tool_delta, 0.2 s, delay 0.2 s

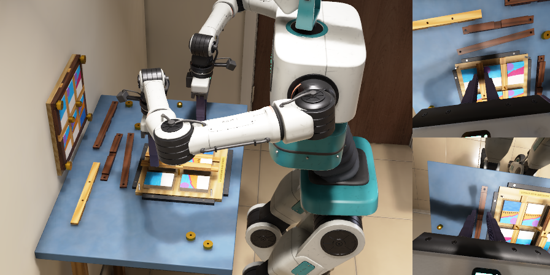R 2 1149 1605, 0 100 0, -12 0 -99, 31. L -126 1143 1406, 0 100 -1, 10 0 99, 19. Base. Camera 1207, 1 60 80, 100 -1 0

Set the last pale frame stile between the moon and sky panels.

R500500510500500500500 L503500507500500500490 B500500500
